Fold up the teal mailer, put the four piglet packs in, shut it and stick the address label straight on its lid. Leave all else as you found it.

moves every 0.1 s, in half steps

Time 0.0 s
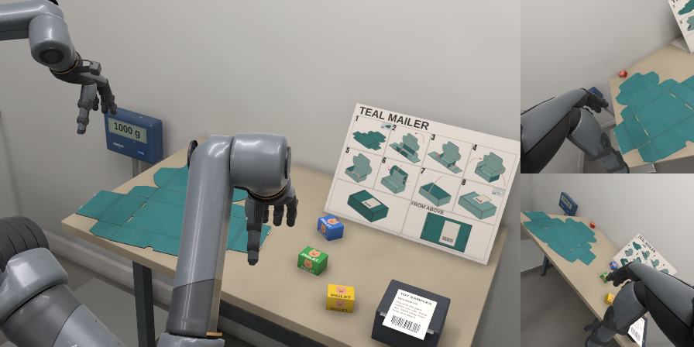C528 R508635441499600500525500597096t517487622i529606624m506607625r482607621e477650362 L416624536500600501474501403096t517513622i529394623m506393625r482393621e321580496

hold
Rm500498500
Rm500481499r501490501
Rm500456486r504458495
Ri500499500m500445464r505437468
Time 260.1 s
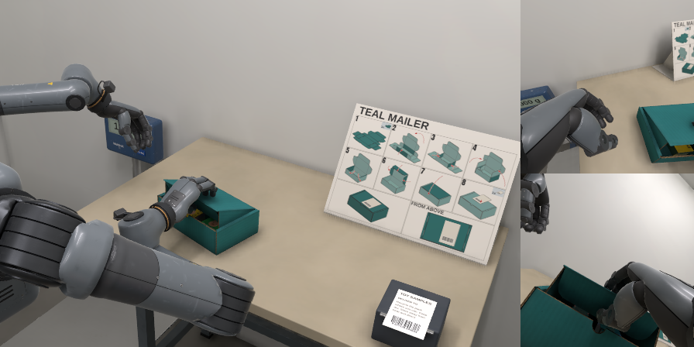C528 R469676541535563570543423547028t516525623i526569624m506570625r485576621e493652421 L431660579540586469453490412022t516473624i525434624m506434624r486434621e318624532

R500496500474502522500r500501500
R500496500475502524500t500500501i500501500e508486505
R501498497475502524500t500501500i500501500m500501500
R501498497477502523500t500499500i500503500m500502500r500502500
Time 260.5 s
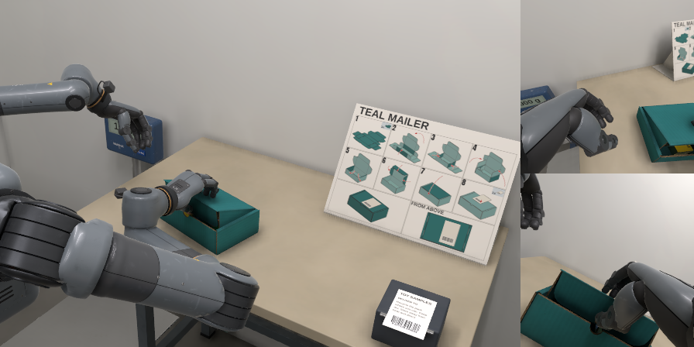C528 R468676540523580556555442560037t516520624i526572625m506575625r485577621e494650422 L431660579540586469453490412022t516473624i525434624m506434624r486434621e318624532

R499500498477502523500i500503500r500501500
R499500498475502524500t501501499r500499500
R499500496475502524500m500497500r500497500
R497502497476502521500t501499499i500504500m500500499r500501500e505482513
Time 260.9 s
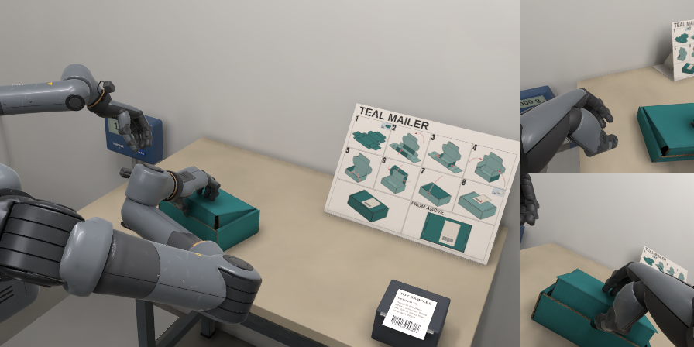C528 R467676539509591540564464568042t516518623i526574625m506579626r485578621e495647424 L431660579540586469453490412022t516473624i525434624m506434624r486434621e318624532

R496502495481500518500t501493500i501507500m500503499r500505500
R494502494486500514500m500504499r499506500
R493502492489500510500t500495500m500503499r500505500
R493504492488502509500i500502500m500501499r500503500
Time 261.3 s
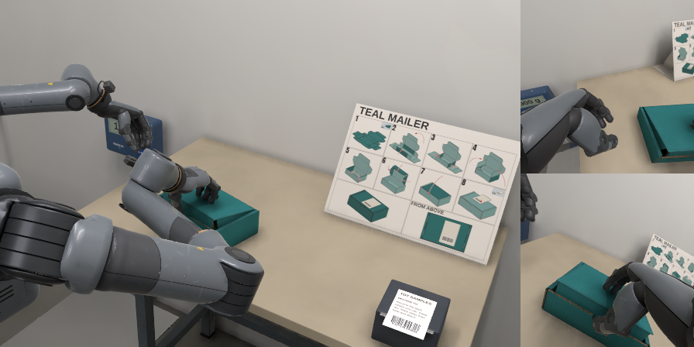C528 R466676537499596529567479572054t517512623i527581625m506584625r484584621e496645425 L431660579540586469453490412022t516473624i525434624m506434624r486434621e318624532

R491510493488502502500t500496500i500504500m500502499r500504500
R490516495489502493500m500502500
R492522496489504487500m500501500
R493524498492504484500t500499500r500499500
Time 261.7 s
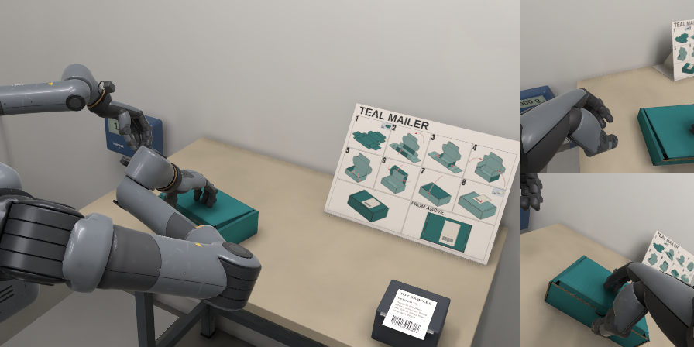C528 R464679535501598522567483572061t517509623i527584625m506588624r484588621e494645429 L431660579540586469453490412022t516473624i525434624m506434624r486434621e318624532

R496524499495502485500m500498500r500498500
R497522499496502489500m500497501
R499516498m500496501
R500508500m500495501r500499500
